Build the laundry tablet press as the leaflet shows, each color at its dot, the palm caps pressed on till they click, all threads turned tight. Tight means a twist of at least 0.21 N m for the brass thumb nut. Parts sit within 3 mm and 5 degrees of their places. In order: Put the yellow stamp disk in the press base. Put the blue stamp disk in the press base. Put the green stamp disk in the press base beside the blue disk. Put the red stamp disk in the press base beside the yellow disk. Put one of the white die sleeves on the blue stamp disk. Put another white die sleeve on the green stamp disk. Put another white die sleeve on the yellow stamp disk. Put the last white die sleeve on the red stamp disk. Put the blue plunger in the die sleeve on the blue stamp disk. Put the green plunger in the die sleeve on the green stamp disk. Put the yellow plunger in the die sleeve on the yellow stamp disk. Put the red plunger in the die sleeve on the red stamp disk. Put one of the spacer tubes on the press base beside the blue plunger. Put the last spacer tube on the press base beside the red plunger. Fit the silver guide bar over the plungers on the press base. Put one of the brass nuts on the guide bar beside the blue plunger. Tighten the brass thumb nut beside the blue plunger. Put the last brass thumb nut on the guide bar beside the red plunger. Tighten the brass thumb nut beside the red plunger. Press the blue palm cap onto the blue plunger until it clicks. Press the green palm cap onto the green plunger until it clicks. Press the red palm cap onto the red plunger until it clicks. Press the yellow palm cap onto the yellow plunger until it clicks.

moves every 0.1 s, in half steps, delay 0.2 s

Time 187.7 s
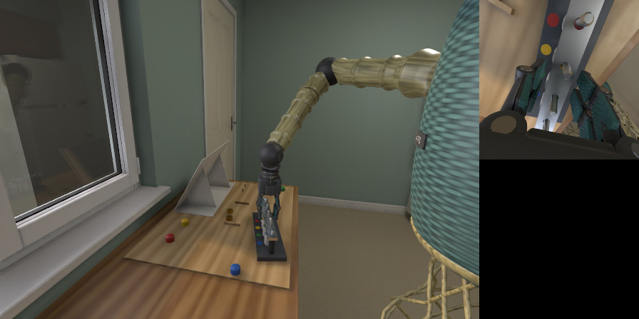C516 R526611454499600500600501501047e594479520

R498466503
R490444510e524470504
R480432522e528464505
R462442542e522472503
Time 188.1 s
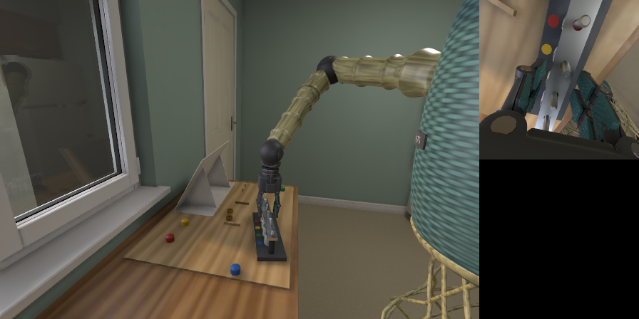C516 R526606455499600500600501501047e597475521

R447466559e512484501
R436494572e492498497
R433518576e479510495
R433534576500502500500e470520494
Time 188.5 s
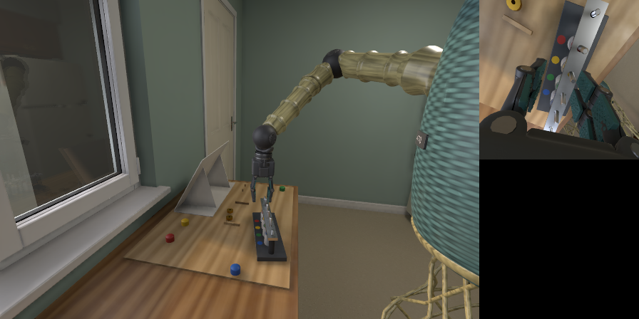C516 R517596465499600500600501501047e600471521

R437542571500502500500e468528493
R438546569e461532490
R440552570e461540490
R442558567e457542488
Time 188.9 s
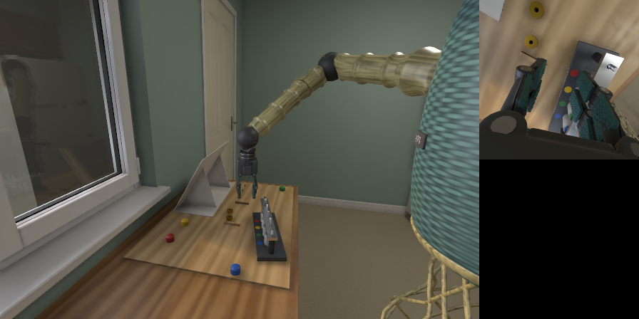C516 R503603481500600499600500500047e593477519

R447564559e459544486
R456568550502500501500e455550484
R468564536e466546486
R483548517
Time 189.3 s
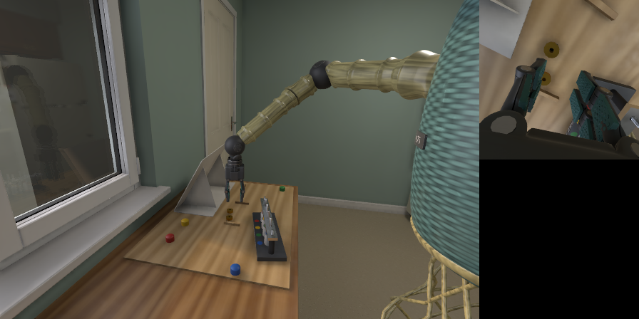C516 R491616495500600499600500500047e583487516

R497532505
R498512499
hold
hold
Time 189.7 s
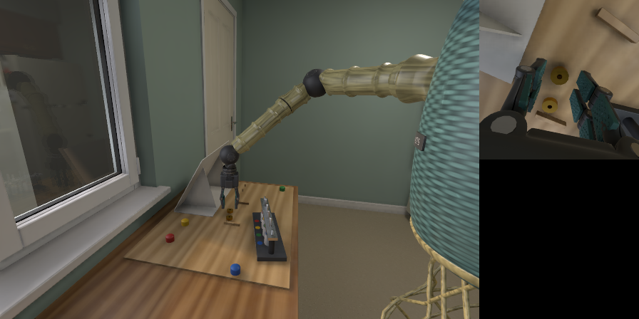C516 R488625499500600499600500500047e580491515

hold
R502512497
R503522495500502500500
R502528497
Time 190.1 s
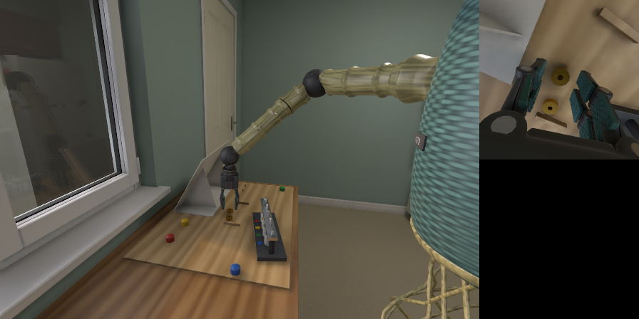C516 R488625499500600500600500500047e579492515

R501526498
R501516498
hold
hold
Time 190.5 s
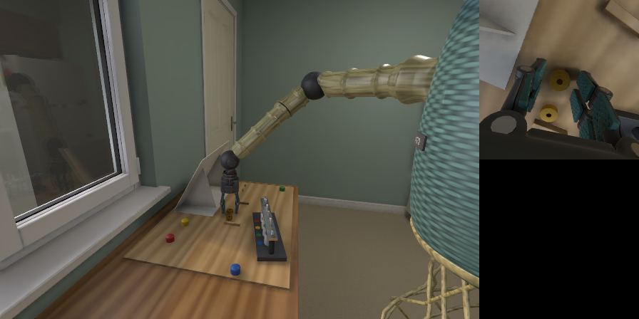C516 R488631498500600500600500499047e578494514

R501498498500500500460
R500500500500500500460
R500500500500500500460
R499500497500500500469
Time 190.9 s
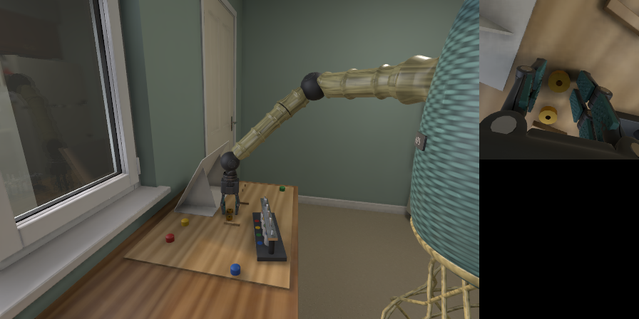C516 R488632498500600500600500499025e578494514

hold
hold
hold
R501486498e505498503
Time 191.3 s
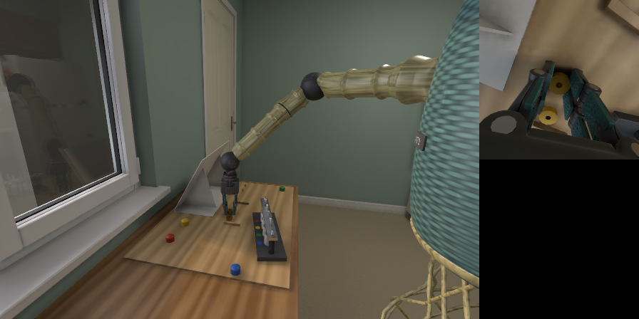C516 R488632498500600500600500499025e578495514

R502470497e514486507
R505446489
R509426480
R518418459e526448511
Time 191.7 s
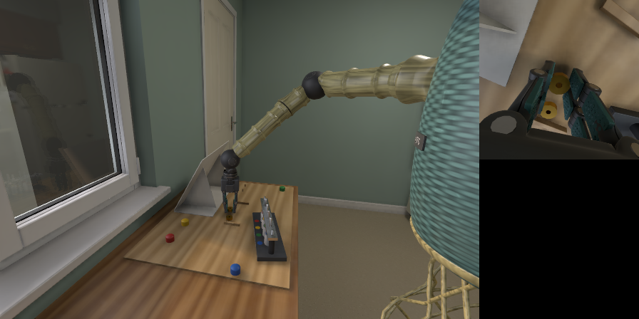C516 R489626497500600500600500499025e580491515

R527420443e531452512
R533432431e526456508
R539442422e521456505
R543452413e512466501
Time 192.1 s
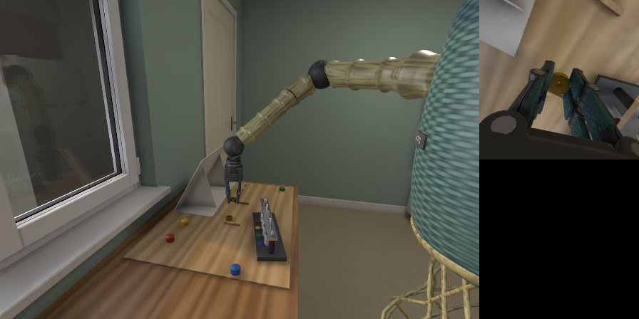C516 R495608484499600500600501499025e586480517

R545460410501498498500e506474499
R546470408
R545474410
R548480406e490484493
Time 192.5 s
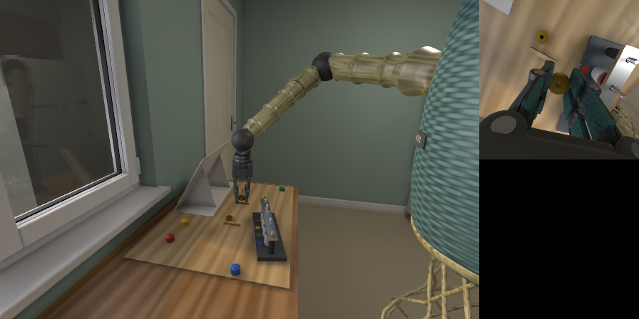C516 R505600465499600501600501500025e588473517

R546482405e487490494
R546484405e479492488
R548488406e473492486
R548494406e467498485
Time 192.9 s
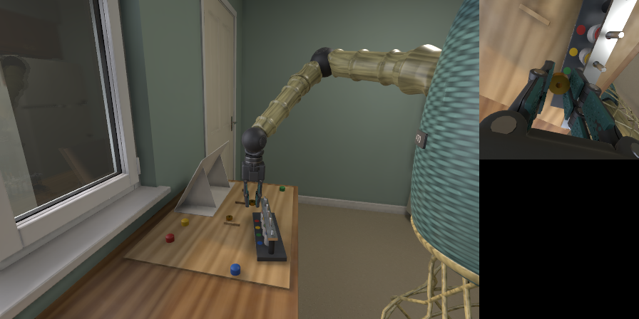C516 R513596448499600501600501500025e585470515

R548500406500498500500e459504482
R543514416e453514477
R533524431e454524478
R521528456
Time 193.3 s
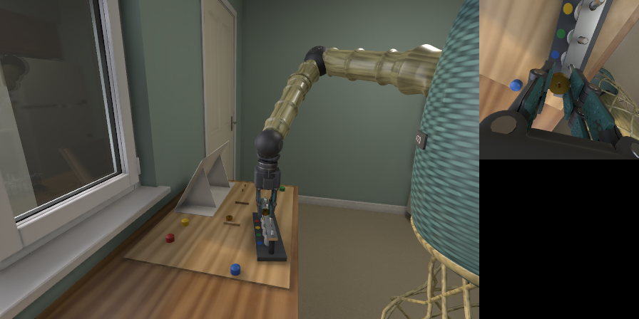C516 R524597428499600501600501501025e576471511

R509526480
R503514495
R501504498
hold
